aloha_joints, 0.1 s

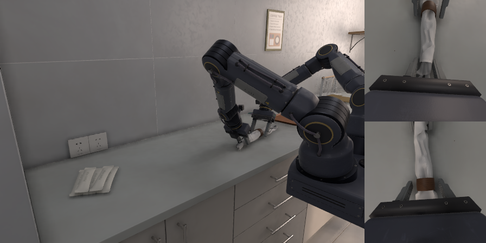R joints 25 52 26 89 -16 50 -95, 505 -149 24, -9 49 -87, 99 17 0, 66. L joints 13 53 25 103 -6 20 -75, 481 4 25, 10 -61 -79, -99 -16 0, 36. Torso joints 494. Base. Camera -206 880 430, 77 -58 -27, -60 -80 -3
[0.221, 0.930, 0.434, 1.803, -0.110, 0.343, -1.301, 0.33, 0.435, 0.903, 0.461, 1.548, -0.272, 0.870, -1.651, 0.60, 0.494, 0.000, 0.000, 0.000]

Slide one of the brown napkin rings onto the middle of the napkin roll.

[0.226, 0.920, 0.438, 1.806, -0.109, 0.351, -1.301, 0.33, 0.437, 0.887, 0.466, 1.549, -0.267, 0.885, -1.650, 0.60, 0.494, 0.000, 0.000, 0.000]
